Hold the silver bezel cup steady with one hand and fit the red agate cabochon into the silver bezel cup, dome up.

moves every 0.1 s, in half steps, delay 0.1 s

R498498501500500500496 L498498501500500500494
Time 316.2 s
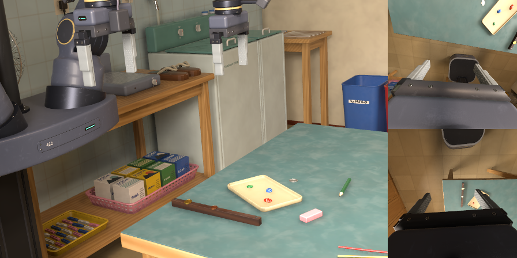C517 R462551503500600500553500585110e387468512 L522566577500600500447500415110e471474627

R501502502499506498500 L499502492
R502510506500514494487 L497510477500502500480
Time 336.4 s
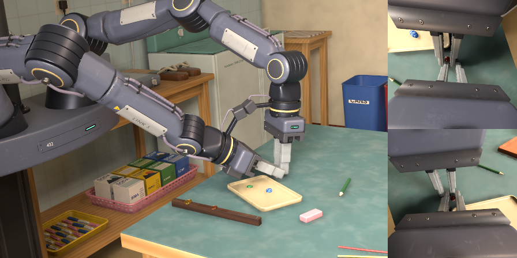C517 R542617536583551523526500404014e440537495 L543618540491600498474500597018e500530596

hold
hold
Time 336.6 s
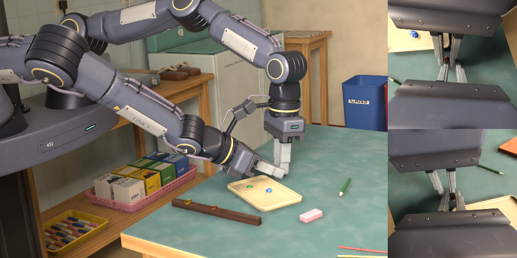C517 R542617536583552523526500404014e440537495 L543618540491600498474500597018e500530596

hold
hold
hold
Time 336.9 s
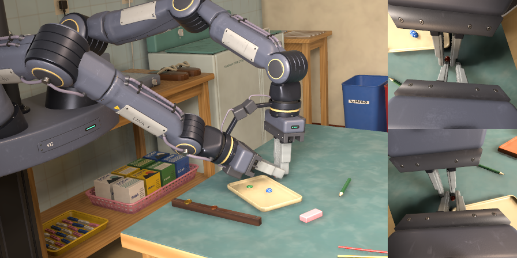C517 R542617536583552523526500404014e440537495 L543618540490600498474500597018e500530596

R498498501500500500510 L502492504
R498498501500500500508 L504484505
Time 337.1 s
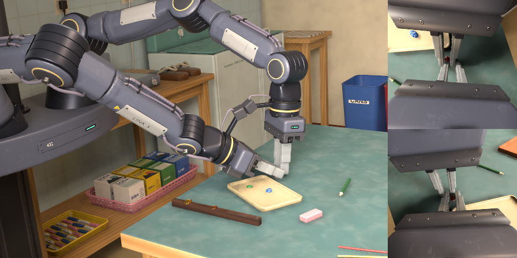C517 R542617536583552523526500404014e440536495 L543618540490600498474500597018e500530596

L509472505
L511462506
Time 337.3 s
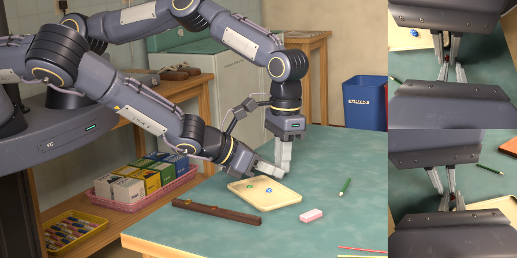C517 R542617536583552523526500404014e440536495 L543617540490600498474500597018e500529596

L510452509
L508448510
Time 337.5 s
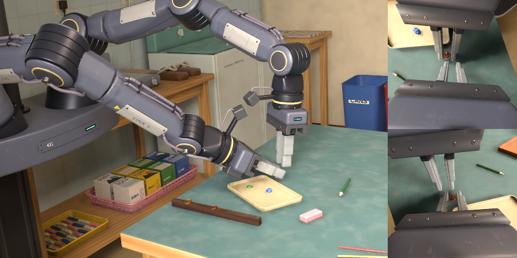C517 R542617536582552523526500404022e440536495 L545613541490600498474500597018e500528596

L504444509
R498496501 L502446510
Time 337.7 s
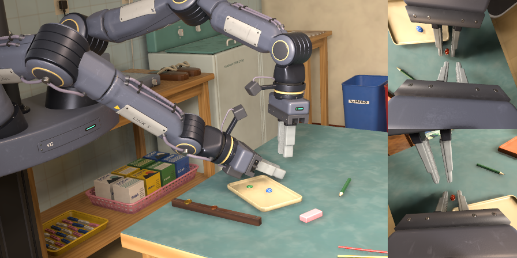C517 R542617536582552523526500404022e440536495 L546606542491600498474500597018e500523598

R496484500 L500452511
R493468499 L499460509
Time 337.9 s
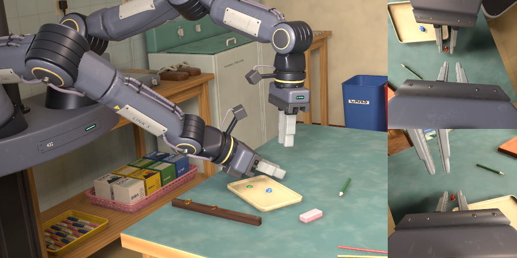C517 R542617536582552523526500404022e440535495 L547601543491600498474500597018e499520599

R481446495 L498474505
R469432493 L499484503
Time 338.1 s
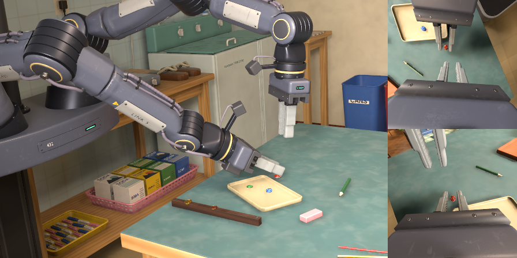C517 R542614536583552523526500404022e439533495 L547598543490600498474500597018e499519600

R461428490 L498492501
R462440492
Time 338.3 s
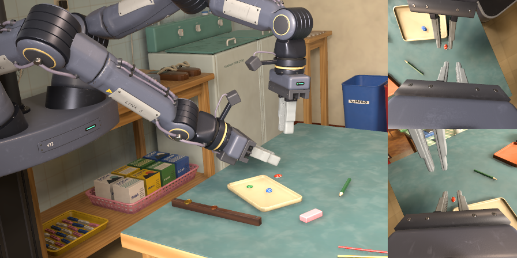C517 R537605535583552523526500404022e435522493 L547596544490600498474500597018e499519600

R473458492
R483476496
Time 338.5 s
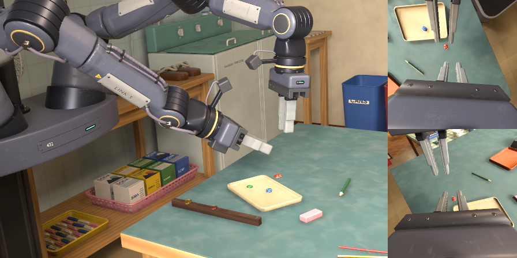C517 R534599534583552523526500404022e432517492 L547596544490600498474500597018e499519600

hold
R498494501
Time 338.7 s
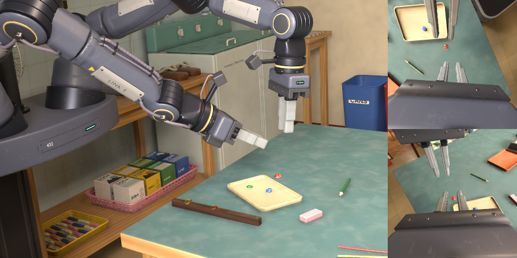C517 R533598533583552523526500404022e431516492 L547596544490600498474500597018e499519600

hold
hold
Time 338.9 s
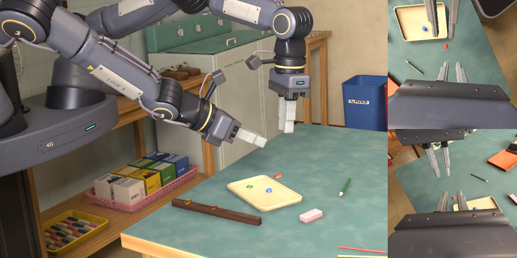C517 R532597533582552523526500404022e431516492 L547596544490600498474500597018e499519600

hold
hold
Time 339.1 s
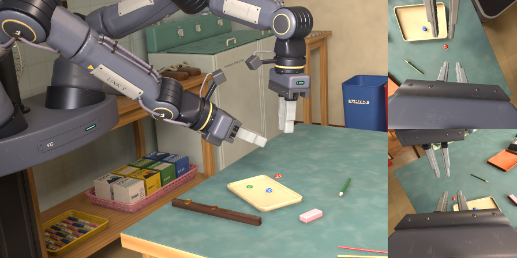C517 R533597533582552523526500404022e431516492 L547596544490600498474500597018e499519600

hold
hold
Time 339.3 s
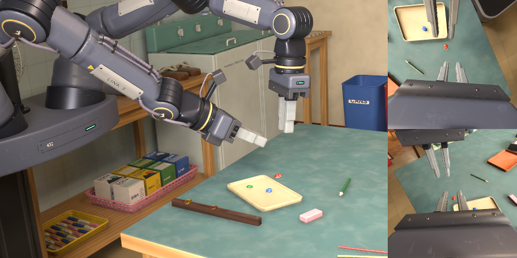C517 R533597533583552523526500404022e431516492 L547596544490600498474500597018e499519600

hold
hold
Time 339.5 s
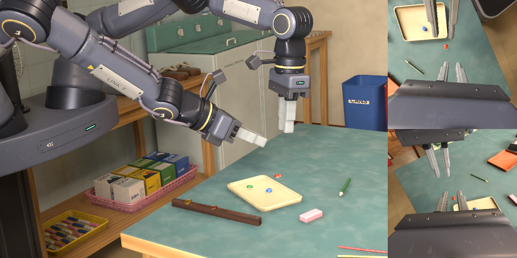C517 R533597533583552523526500404022e431516492 L547596544490600498474500597018e499519600

done
